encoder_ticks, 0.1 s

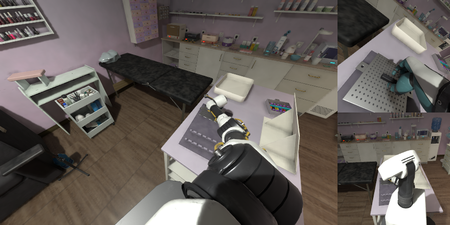R joints 15 52 42 24 -43 56, 333 -789 47, 9 0 -100, 24 -97 2, 14, tips 15 26 125, 15 68 125, 7 43 74, -10 40 66, -22 39 60. Torso joints 448. Base. Head -40 45. Camera 52 -60 713, 54 -45 -71, -64 -77 0
2217,2643,2522,2319,1553,2681,14,15,26,125,15,68,125,7,43,74,-10,40,66,-22,39,60,448,0,0,2048,1592,2561

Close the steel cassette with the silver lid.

2236,2628,2482,2316,1588,2668,7,15,32,125,14,64,125,6,43,74,-10,40,65,-21,39,60,448,0,0,2048,1592,2561
